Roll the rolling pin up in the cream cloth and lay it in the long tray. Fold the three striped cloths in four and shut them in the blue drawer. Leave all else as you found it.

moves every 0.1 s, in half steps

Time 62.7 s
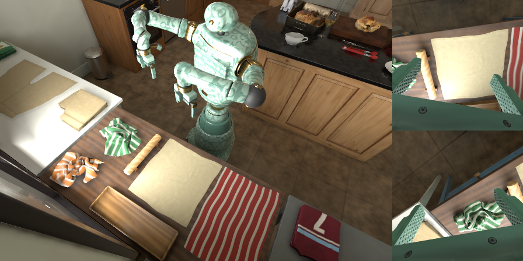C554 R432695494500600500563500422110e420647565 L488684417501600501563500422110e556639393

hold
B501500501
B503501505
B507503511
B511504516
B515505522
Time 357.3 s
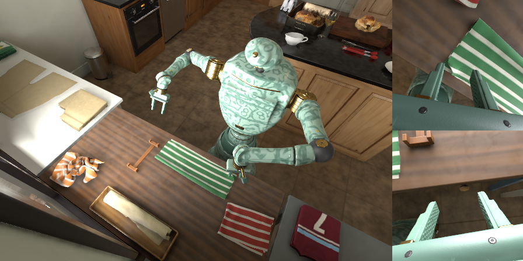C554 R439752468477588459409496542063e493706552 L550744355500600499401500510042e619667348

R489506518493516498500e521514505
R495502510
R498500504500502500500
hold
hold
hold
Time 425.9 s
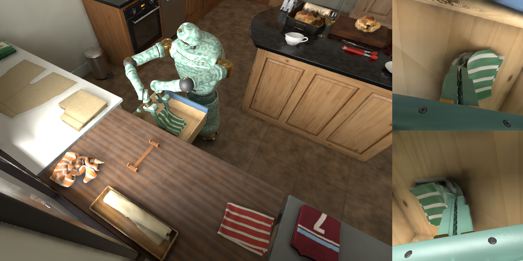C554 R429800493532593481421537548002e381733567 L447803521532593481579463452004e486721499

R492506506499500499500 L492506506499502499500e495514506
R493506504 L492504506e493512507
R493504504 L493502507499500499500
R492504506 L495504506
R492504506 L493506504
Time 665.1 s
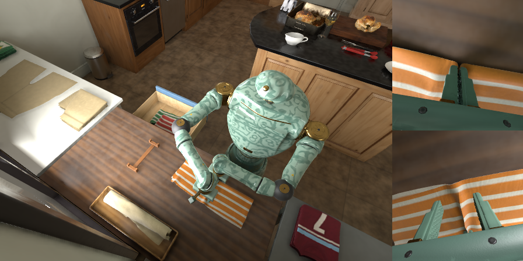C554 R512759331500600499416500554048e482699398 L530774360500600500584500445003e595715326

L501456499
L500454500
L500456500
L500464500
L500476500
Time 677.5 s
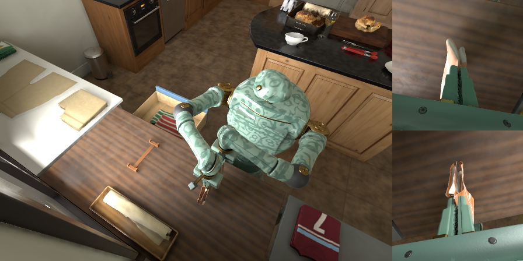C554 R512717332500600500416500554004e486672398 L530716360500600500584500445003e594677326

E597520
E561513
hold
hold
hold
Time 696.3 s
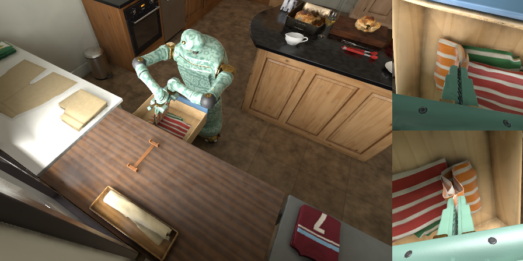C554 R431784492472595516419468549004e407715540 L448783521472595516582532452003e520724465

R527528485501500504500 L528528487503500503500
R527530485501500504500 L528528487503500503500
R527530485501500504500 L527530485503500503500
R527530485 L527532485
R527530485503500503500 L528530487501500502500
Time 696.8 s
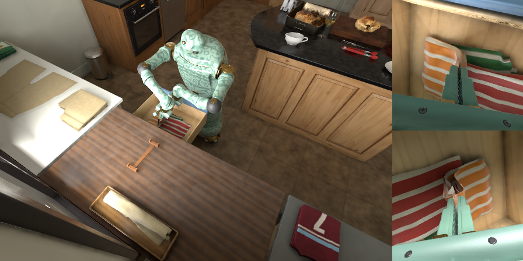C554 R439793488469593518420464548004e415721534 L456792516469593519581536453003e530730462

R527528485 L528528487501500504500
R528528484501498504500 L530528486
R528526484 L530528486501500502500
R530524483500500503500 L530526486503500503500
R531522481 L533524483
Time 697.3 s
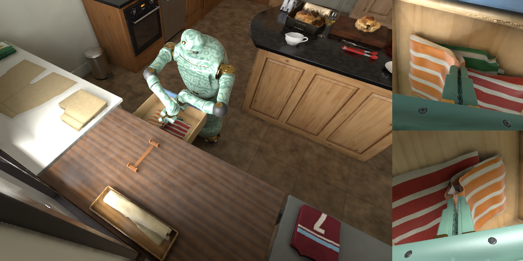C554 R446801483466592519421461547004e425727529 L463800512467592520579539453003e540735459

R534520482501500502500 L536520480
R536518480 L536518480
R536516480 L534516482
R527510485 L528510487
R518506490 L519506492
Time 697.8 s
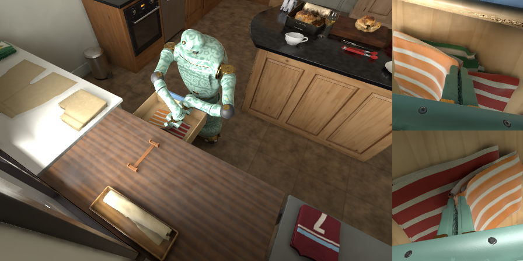C554 R455806478466592520421460547004e437731525 L472805507466592520579540454003e551737458

L510502497
R502500499
hold
hold
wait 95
R504502499 L504504499500502500500
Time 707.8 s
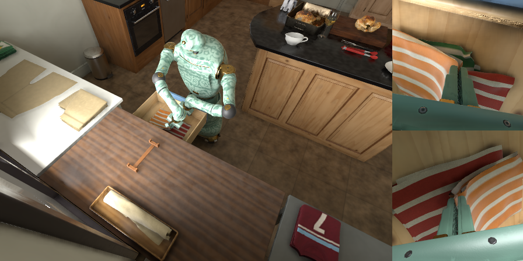C554 R456806478466592519421461547004e438732525 L473805506466592520579539454003e552737458

R510506497502500499510 L509508498500502500506
R513506494502500499505 L512508495
R513502494500500500518 L513504494499500498514
R515500496 L513500494
R515498496500500500514 L512498493500500500505
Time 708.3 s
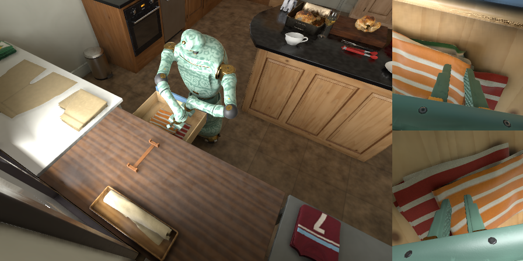C554 R459807476466592520421461547022e442734524 L476807505467592520579539453022e555737458

R513496494 L512496493
R513494494500500500505 L512492493500500500505
R510490494 L512490495
R512486495 L512488495
R513478494497500497500 L513480494499500498500
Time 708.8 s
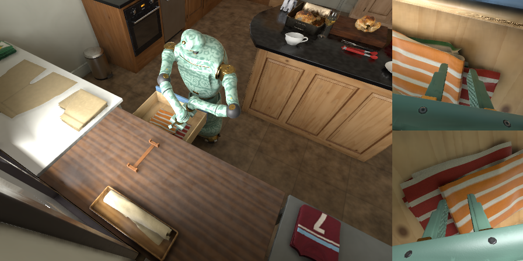C554 R462805474466592520421461547032e447733524 L479805503467592520579539453032e559736458

R516470491496500495500 L516468491496500495500
R518456490496500493500 L518454490496500493500
R518444490494500490503 L515444490494500490503
R510438494493500488500 L510440494493500488500
R506436498493500488500 L506438498491500486500
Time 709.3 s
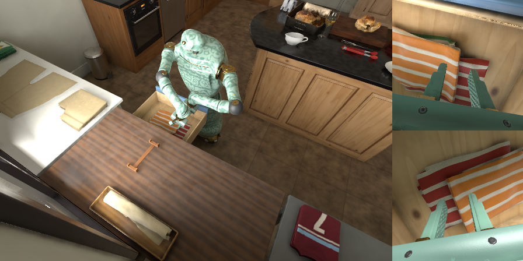C554 R466793472473595516418469548035e444726524 L483793500473595516582531451035e561726457

R504436499493500488500 L504436499491500486500
R504436499493500485500 L504436499493500485500
R503436500493500485500 L502436499493500485500
R498436501491500486500 L497438500491500486500
R494436505491500486500e456476516 L493438504491500486500
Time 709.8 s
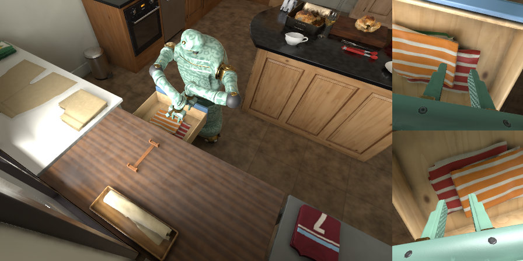C554 R467777471485599508415483550035e434716526 L484776500486599508585517450035e554712459

R490438506493500485500 L491440508493500485500
R492454506495500488500 L490454506494500490500
R494470505496500493500 L494470505496500493500
R497484503 L497484503
L498494501499500498500
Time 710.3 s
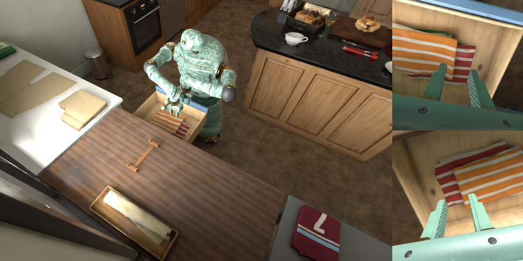C554 R465766472494600504414493551035e427712530 L482765501494600504586507449035e547703462

hold
R501500502
R501498502 L501498502
R501488502e504484505 L501488502e504496502
R503470503498500501500e512460511 L501472502498500501500e506482508
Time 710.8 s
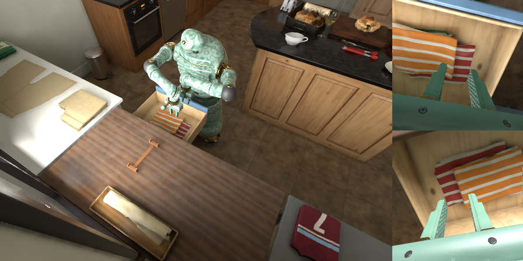C554 R465765472494600504414493551035e427711530 L482764501495600504586507449035e547702462

R504452505e518442516 L503456503e509466514
R503442503e521436519 L501444504e510460518
R501452502e521446516 L500452503e509462516
R500456500e523448515 L500456500e509460516
R501458502e522454513 L501460502e509460516
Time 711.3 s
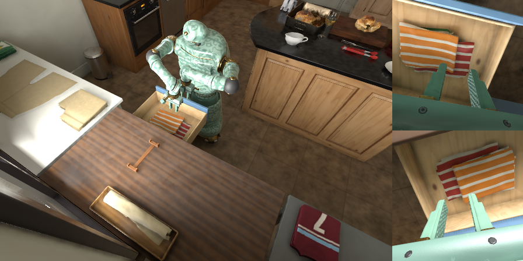C554 R465751473494600503414493551035e433695534 L482750502494600503586507449035e550692466

R500460500e520458512 L501460502e507462515
R500468500e519464510 L500466500e506466513
R499474498e519466510 L499472498e505468512
R499484498e516474507 L499484498e502478509
R500496500e510488502 L500496500502500499500
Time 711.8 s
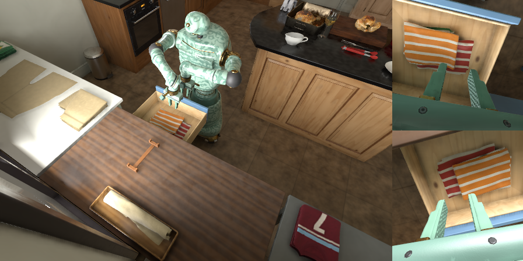C554 R465745473494600503414493551035e438686536 L482744501494600503586507449035e551683469

R500502500502500499500
hold
hold
hold
R484498516497500500497 L519498489
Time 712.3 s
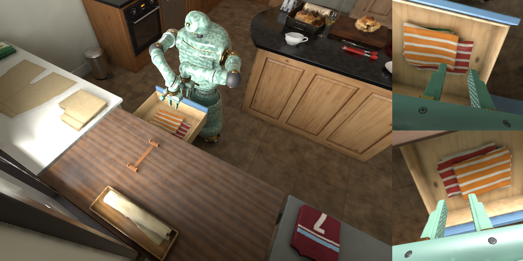C554 R465745473494600504414493551034e439686536 L482744501495600504586507449035e551683469

R466504531497500497494 L539498475499500498500
R453506547497500497500 L557498465497500497500
R447510558497500497496 L569500461496500495503
R447512565497500497500 L573502457496500495500
R453516571499500496494 L573502457496500495503
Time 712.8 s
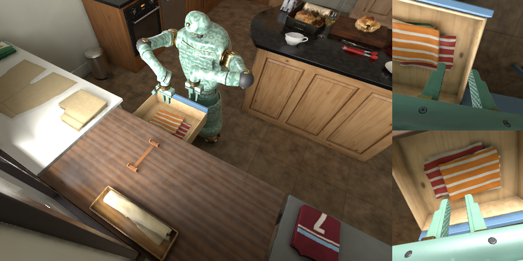C554 R452748487497600501414497551019e418684546 L499744491497600502586504449041e568683469

R472520576498500494500 L570502459496498495500
R492524577499500493497 L566500460496498495500
R516526578503500495500 L552500469
R533528577507500496497 L537502479499500496504
R543526576507500496500 L527502485
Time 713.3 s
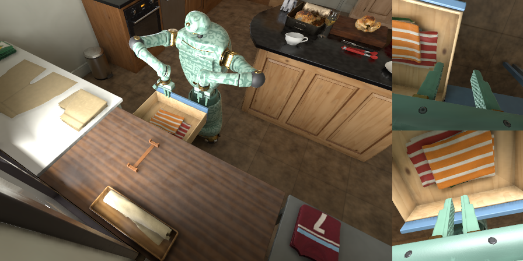C554 R453754505502600502414501551013e404688557 L512745482499600500586501449045e584685472

R545524575507500496500 L522502489
R547524575506500498500 L518502490
R546524574506500498496 L516500491500500500503
R546526574507500496500 L515500493
R545528572507500496500 L513500494
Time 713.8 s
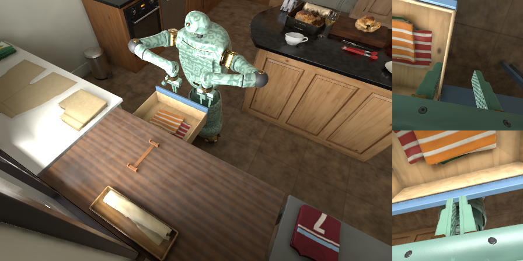C554 R465761525504600507414500551007e402692558 L517746480500600500586500449048e589686473

R546530571506500498500 L510500494
R545534569505500496500 L509500495
R544542565505500496500 L509500495
R540548560503500497503 L507500496500500500503
R536556556502500499503 L506500498
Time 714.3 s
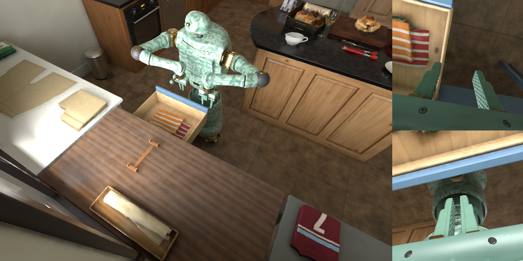C554 R477773544507599511414500551010e404702554 L519746478500600500586500449051e592687474

R533562548502500499497 L504498499
R525572536 L504498499
R515578521
R506584510
R500582503
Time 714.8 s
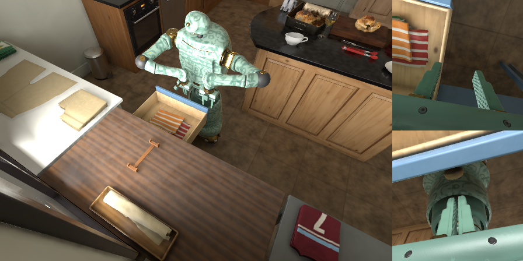C554 R482791551507599512414500551005e409717550 L520746477500600500586500449051e593687475

R499564498
R497540497
R499520498
hold
hold
hold
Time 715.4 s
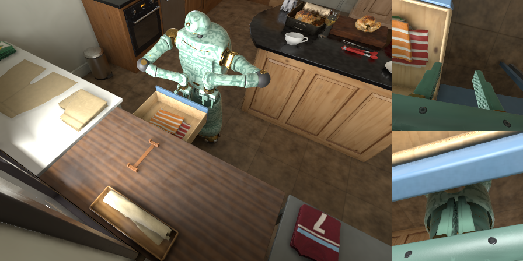C554 R482801551507599512414501551005e410723551 L520746478500600500586500449051e593687475

R496498495
R492498491501500502500
R491500489
R493500488
R493500488498500501500
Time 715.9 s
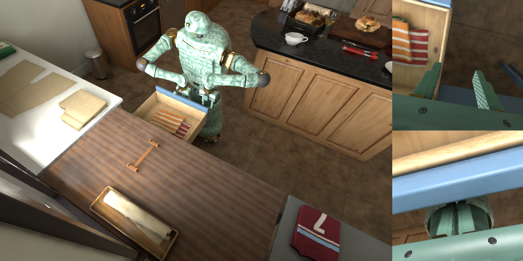C554 R480801548507599512414500551005e409722551 L520746478500600500586500449051e593687475

R491498486494500502500
R486498478491500505500 L500500500
R485500473491500505500e502482493
R481500469490500506500
R479500463486502509500
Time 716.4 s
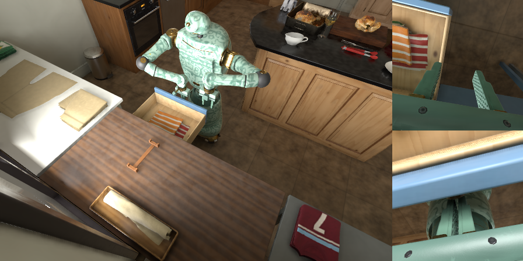C554 R478801544504600507414500550005e409720551 L520746478500600500586500449051e593688475

R473500455484502509500
R470500449482500510500
R468500446479500512500
R465498443479500512500
R463498437479500512500
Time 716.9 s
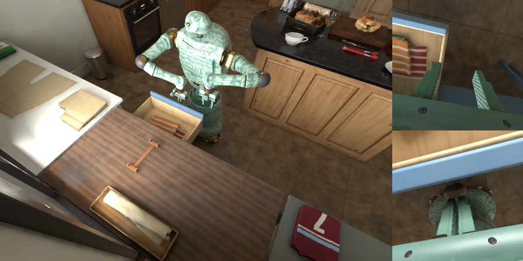C554 R470802531495599491414500550005e409716550 L520746478500600500586500449051e593688475

R462498436479502512500
R462498436479502512500
R463498437483500511500
R462498436485500510500
R460498437484500509500e503490497
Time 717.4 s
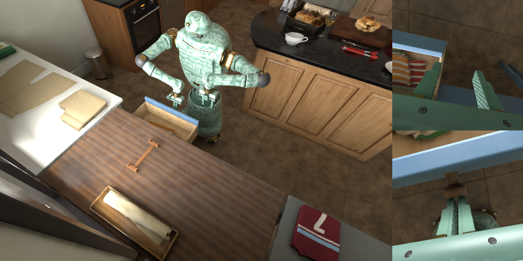C554 R461802516486596477414500550005e409714549 L520746478500600500586500449051e593688475

R460498437482500510500e503488497
R460498437482502510500e505494496
R462498436484502509500
R460498437486500509500
R460498437486500509500
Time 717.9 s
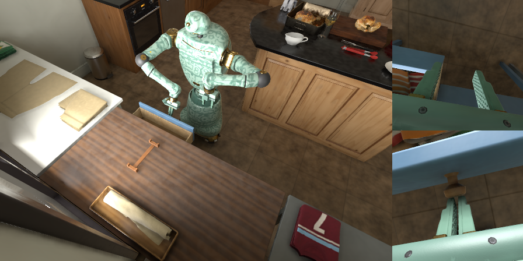C554 R452803501480592466414500550005e410713549 L520746478500600500586500449051e593688475

R460498437486502509500
R461498438486502509500
R463498440486500509500
R465498443488500507500
R468498449488500507500e506502495
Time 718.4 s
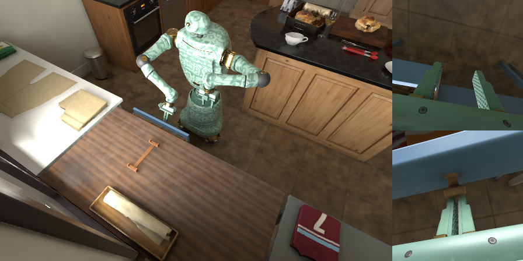C554 R444803487474587457414500551005e411715548 L520746478500600500586500449051e593688474

R470498455490500506500e506502495
R474498459491500505500e505504496
R476498462
R479498468494502502500
R481498474
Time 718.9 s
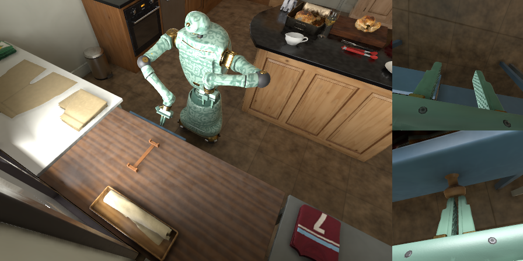C554 R439803478472584453414500551005e412716547 L520746478500600500586500449051e593688474

R485498479
R488498486497500503500
hold
hold
R495498494
R492498491497502503500
